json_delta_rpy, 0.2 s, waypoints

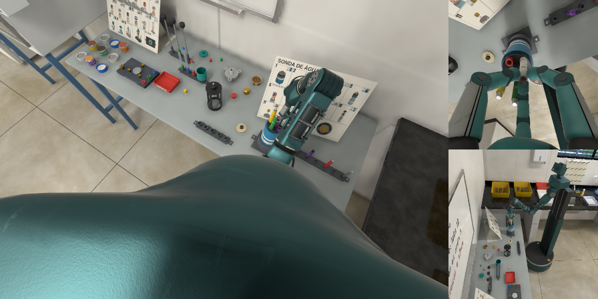R 537 -114 1086, 0 1 -100, -95 -32 0, 12, tips 0 -15 152, 13 7 152, -11 7 153. Base. Head 15 67. Camera 87 15 1688, 38 10 -92, 25 -97 0

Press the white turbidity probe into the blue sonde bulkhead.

{"arm": {"position": {"x": 0.1, "y": -0.2, "z": 8.9}, "rotation": {"roll": -0.5, "pitch": -0.1, "yaw": -0.8}, "grip": 0.10, "thumb": {"thumb_x": 0.0, "thumb_y": -1.2, "thumb_z": -0.1}, "index": {"index_x": 1.0, "index_y": 1.0, "index_z": -1.0}, "middle": {"middle_x": -1.0, "middle_y": 1.0, "middle_z": -1.0}}, "base": {"forward": 0.1, "left": 0.0, "turn_left": 0.0}}
